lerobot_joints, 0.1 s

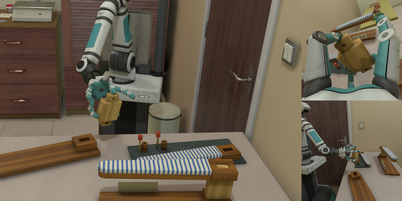R joints 14 5 130 115 53 31, 637 44 1006, 82 55 -19, -7 -24 -97, 109, tips 0 -53 147, 89 -29 145, 43 51 147, -44 51 147, -89 -29 145. Torso joints 502. Base. Camera 1856 264 1629, -90 -5 -44, -9 99 6
{"j1.pos": 14.2, "j2.pos": 5.4, "j3.pos": 130.2, "j4.pos": 114.8, "j5.pos": 53.5, "j6.pos": 31.1, "grip.pos": 69, "thumb_x.pos": 0.0, "thumb_y.pos": -52.8, "thumb_z.pos": 146.7, "index_x.pos": 88.9, "index_y.pos": -29.1, "index_z.pos": 144.8, "middle_x.pos": 43.4, "middle_y.pos": 51.3, "middle_z.pos": 147.1, "ring_x.pos": -43.6, "ring_y.pos": 51.3, "ring_z.pos": 147.1, "little_x.pos": -88.8, "little_y.pos": -28.7, "little_z.pos": 145.5, "t1.pos": 501.5, "forward.pos": 0.0, "left.pos": 0.0, "turn_left.pos": 0.0}

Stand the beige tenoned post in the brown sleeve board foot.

{"j1.pos": 18.6, "j2.pos": 11.1, "j3.pos": 130.5, "j4.pos": 123.5, "j5.pos": 61.6, "j6.pos": 27.6, "grip.pos": 59, "thumb_x.pos": 0.0, "thumb_y.pos": -39.7, "thumb_z.pos": 144.2, "index_x.pos": 89.7, "index_y.pos": -29.0, "index_z.pos": 144.9, "middle_x.pos": 21.4, "middle_y.pos": 38.2, "middle_z.pos": 146.1, "ring_x.pos": -21.3, "ring_y.pos": 38.8, "ring_z.pos": 146.1, "little_x.pos": -88.7, "little_y.pos": -28.7, "little_z.pos": 145.5, "t1.pos": 501.6, "forward.pos": 0.0, "left.pos": -0.3, "turn_left.pos": 0.0}
